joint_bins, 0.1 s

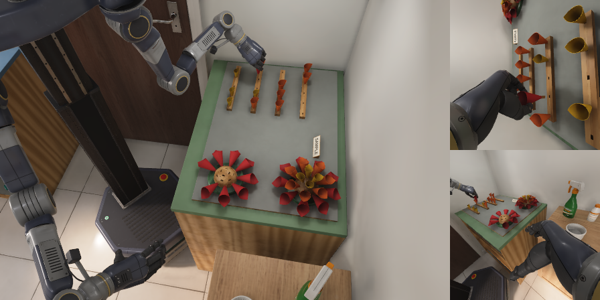R joints 17 44 -11 45 65 -104 -47, 500 -122 174, -55 42 -72, 52 85 10, 96, tips 15 -12 123, 21 106 124, 4 106 125, -13 107 122, -28 104 102. L joints 90 21 10 79 38 -84 -120, 144 670 110, 2 54 -84, -99 15 7, 12, tips 15 -28 124, 15 -66 125, 7 -44 67, -9 -40 59, -21 -40 54. Torso joints 698. Base. Camera 899 -103 1066, -45 34 -83, 65 76 -5

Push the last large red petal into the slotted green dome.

128 128 128 128 128 128 128 255 128 128 128 128 128 128 128 128 128 128 128 128 128 128 128 127 122 126 139 126 127 121 0 128 128 128 128 128 128 128 128 128 128 128 128 128 128 128 128 128 128 128
